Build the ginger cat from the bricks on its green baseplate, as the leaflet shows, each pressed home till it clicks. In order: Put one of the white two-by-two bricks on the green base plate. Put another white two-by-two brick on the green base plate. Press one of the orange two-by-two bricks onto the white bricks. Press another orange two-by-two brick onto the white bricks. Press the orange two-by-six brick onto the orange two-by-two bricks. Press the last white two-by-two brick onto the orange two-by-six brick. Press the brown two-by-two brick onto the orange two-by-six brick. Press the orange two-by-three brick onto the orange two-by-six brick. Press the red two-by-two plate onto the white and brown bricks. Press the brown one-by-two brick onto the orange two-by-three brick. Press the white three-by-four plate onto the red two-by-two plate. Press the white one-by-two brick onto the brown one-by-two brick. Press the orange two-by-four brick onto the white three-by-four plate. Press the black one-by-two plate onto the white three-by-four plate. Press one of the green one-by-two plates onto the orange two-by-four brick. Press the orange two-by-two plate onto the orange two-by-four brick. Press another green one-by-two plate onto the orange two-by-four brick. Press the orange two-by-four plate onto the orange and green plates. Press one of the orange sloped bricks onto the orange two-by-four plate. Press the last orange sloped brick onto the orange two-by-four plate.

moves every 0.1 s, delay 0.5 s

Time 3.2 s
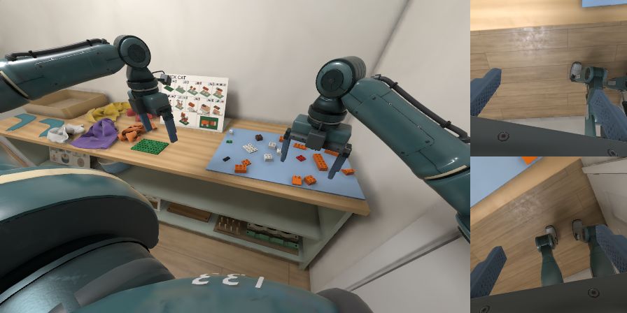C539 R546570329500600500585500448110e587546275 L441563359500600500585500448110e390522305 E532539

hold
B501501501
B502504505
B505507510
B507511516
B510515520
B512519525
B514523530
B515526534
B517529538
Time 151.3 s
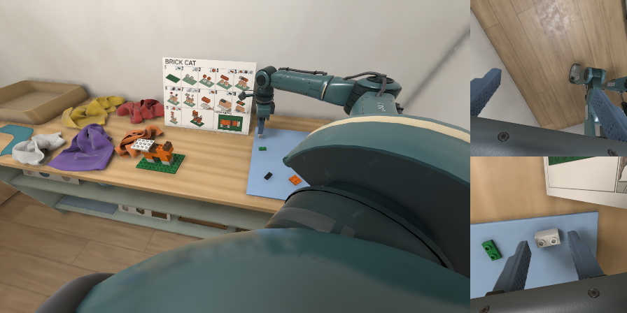C546 R525604395500600500503500600046e579543343 L363561205500600501571500570110e403520143 E456546

R501513499
R500510500
R500507500
hold
R500501500
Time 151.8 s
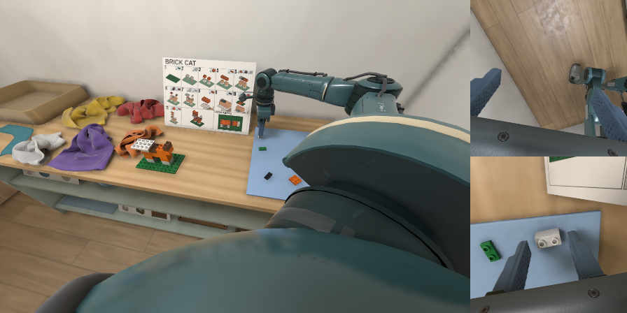C546 R526606395500600500503500600046e579543342 L363561205500600501571500570110e403520143 E456546

R500500500500500500460
R500500500500500500460
R500500500500500500460
R500500500500500500465
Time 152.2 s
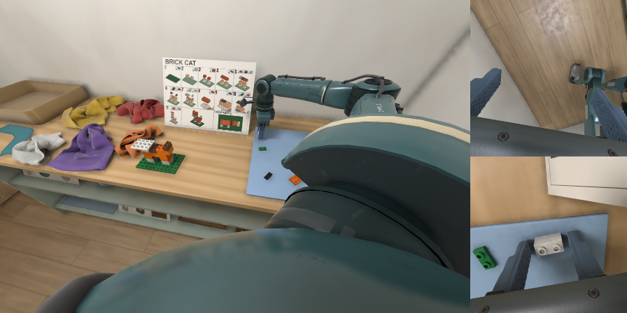C546 R526611394500600500503500600046e579544342 L363561205500600501571500570110e403520143 E456546

hold
hold
hold
hold
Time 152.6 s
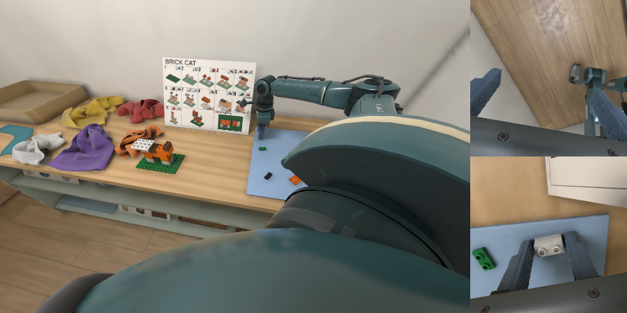C546 R526611394500600500503500600035e579544342 L363561205500600501571500570110e403520143 E456546

R500490500
R500481500
R500477500
R500480500
R500487500
hold
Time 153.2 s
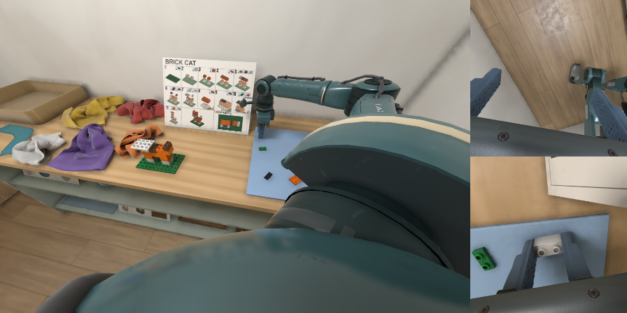C546 R526611394500600500503500600031e579544342 L363561205500600501571500570110e403520143 E456546

hold
hold
R495492498500501500500
R489483495
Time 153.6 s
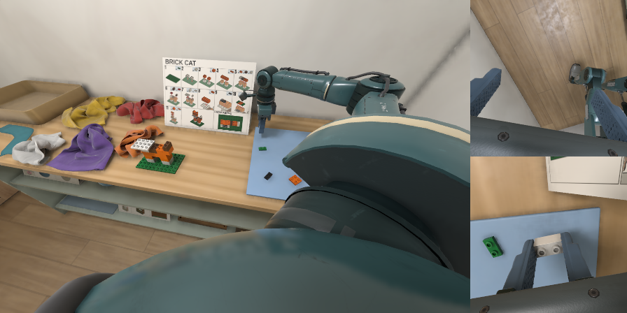C546 R526603394500600500503500600031e580542342 L363561205500600501571500570110e403520143 E456546

R475479489500501500500
R462479483
R455481480500502500500e480498512
R452482478500503500500
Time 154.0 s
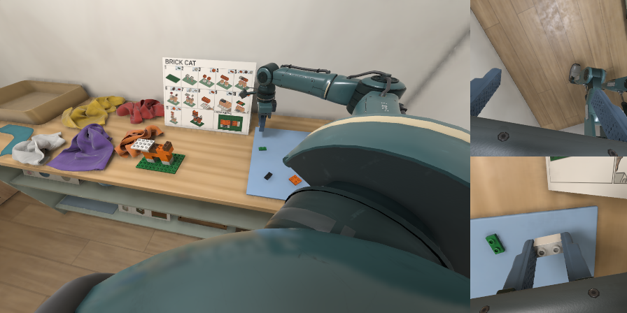C546 R526601394500600500504500600031e580542342 L363561205500600501571500570110e403520143 E456546

R451484477
R451485477499502500500
R450484478500502501500
R451484478500502501500
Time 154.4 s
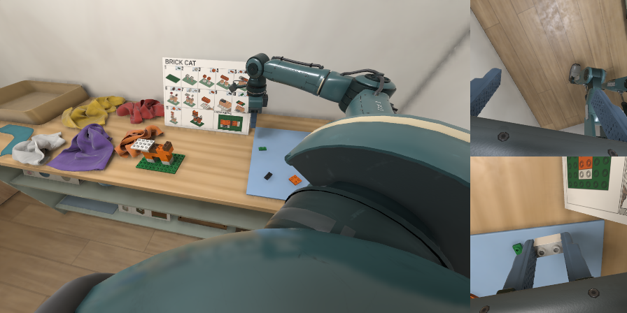C546 R514593388500600500505500600031e576542344 L363561205500600500571500570110e403520143 E456546

R450486477500502500500
R450489477500502500500
R449491476500502501500e454496506
R450494477500502501500e455494503
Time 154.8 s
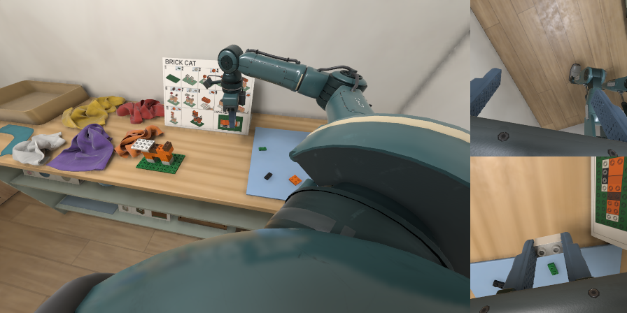C546 R494586379501600500509500600031e564542350 L363561205500600500571500570110e403520143 E456546

R449497476500502500500
R449500476500502500500
R451503477500502501500
R457506480500502501500
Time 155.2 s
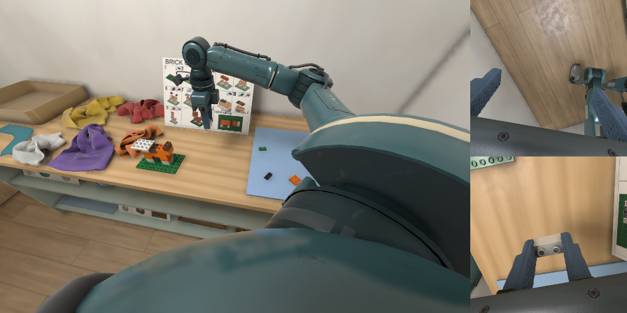C546 R472580368500600500512500599031e546542354 L363561205500600500571500570110e403520143 E456546

R471512487
R485516494500501500500
R495512498
hold
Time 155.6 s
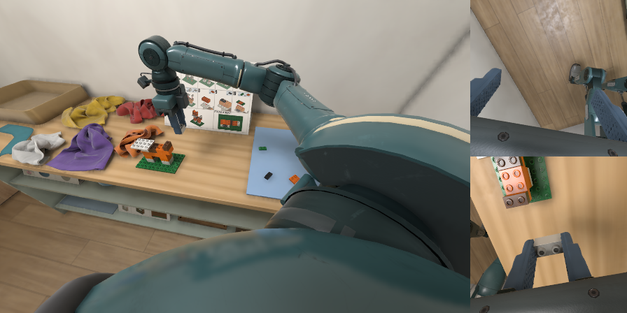C546 R451579358501600500515500599031e526540354 L363561205500600500571500570110e403520143 E456546

hold
hold
R500502500
R500503500
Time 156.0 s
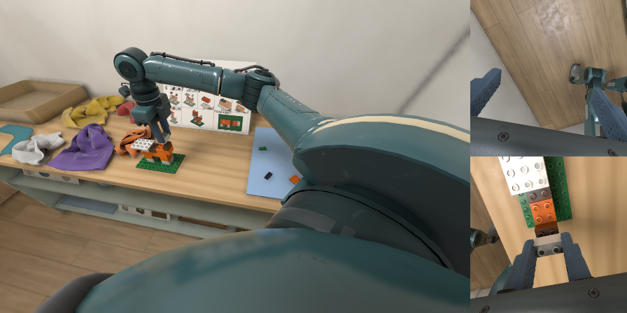C546 R440584353500600500517500599031e514542351 L363561205500600500571500570110e403520143 E456546

R499504500
R499503500
R499503501
R499504501
R499505500
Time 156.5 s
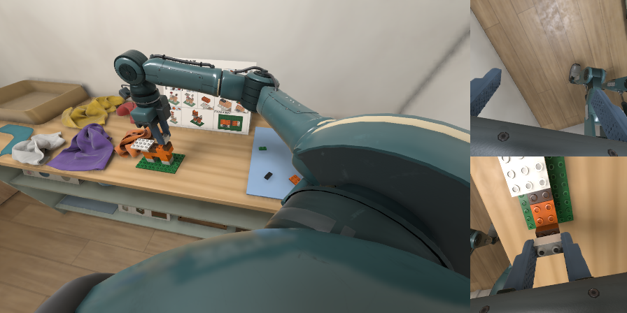C546 R440584353500600500517500599031e514543351 L363561205500600501571500570110e403520143 E456546

R499506500
R499508500
R499510500
hold
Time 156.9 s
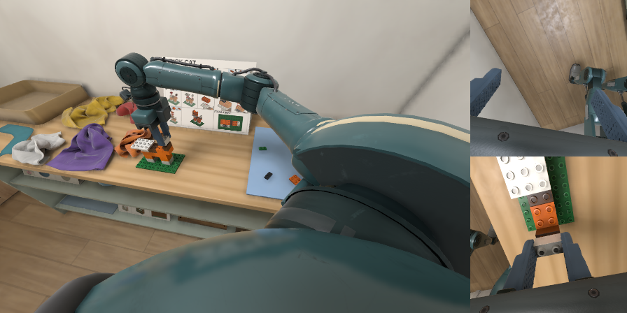C546 R440586353500600500517500599031e514544351 L363561205500600501571500570110e403520143 E456546

hold
R499503500
R500501500
R500500500
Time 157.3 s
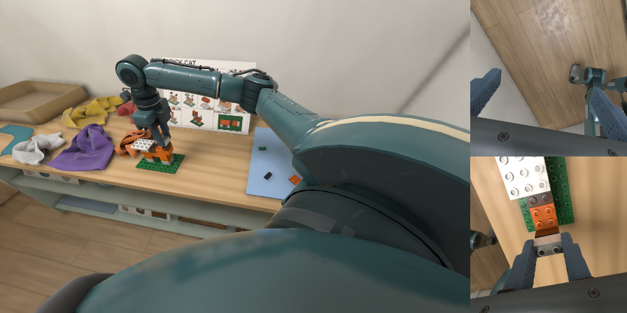C546 R439586353500600500517500599031e513544351 L363561205500600501571500570110e403520143 E456546

hold
hold
R500500500500500500515
R500500500500500500510
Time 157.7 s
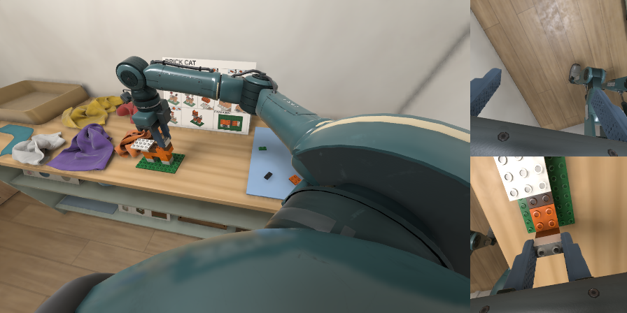C546 R439587353500600500517500599031e513544351 L363561205500600501571500570110e403520143 E456546

hold
hold
hold
hold
R500490500
